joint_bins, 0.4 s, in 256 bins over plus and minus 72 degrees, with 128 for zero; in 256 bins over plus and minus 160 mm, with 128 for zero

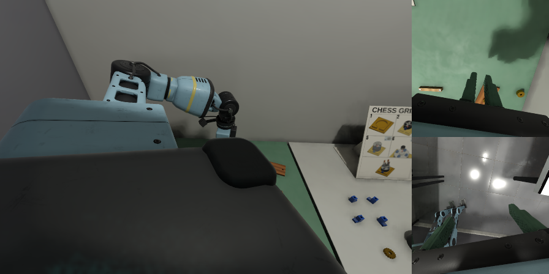R joints 16 116 10 99 118 -98 13, 350 -508 434, 0 0 -100, 0 -100 0, 110. L joints 89 92 -96 101 -93 69 -24, 332 566 104, 0 0 -100, 56 83 -1, 16. Torso joints 491. Base. Head 70 40. Camera 78 80 624, 26 72 -64, 94 -34 0

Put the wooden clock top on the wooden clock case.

128 128 128 128 128 128 128 255 131 101 125 104 130 128 125 37 128 128 128 128 128 128
